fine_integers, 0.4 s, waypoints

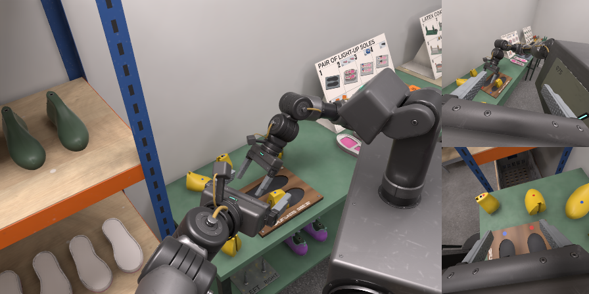R 455 -294 127, 35 57 -74, 85 -53 -1, 93. L 297 41 475, -10 -94 -33, -99 13 -9, 110. Base. Camera 97 551 1019, 36 -69 -62, -91 -41 -8
45451,-29410,12690,-23115,-12746,-8893,9256,29697,4144,47465,13037,-15881,10205,11000,0,0,0

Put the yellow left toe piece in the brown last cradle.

55847,-25347,11883,-23696,-13196,-8095,9256,29707,4215,47457,13023,-15874,10206,11000,7,-2,5
